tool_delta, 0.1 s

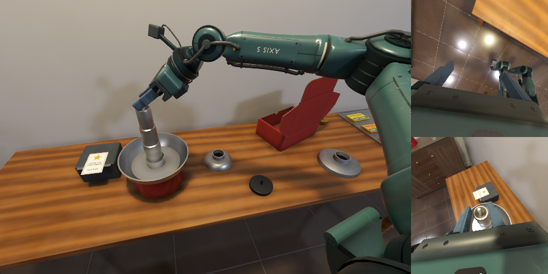R -155 213 406, -79 61 4, 5 0 100, 37. L -558 246 7, 0 100 0, 91 0 41, 110. Base. Head -24 39. Camera 515, 0 63 78, 100 0 0

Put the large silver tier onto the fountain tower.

R500500495 L500500500 B500500500 E500500
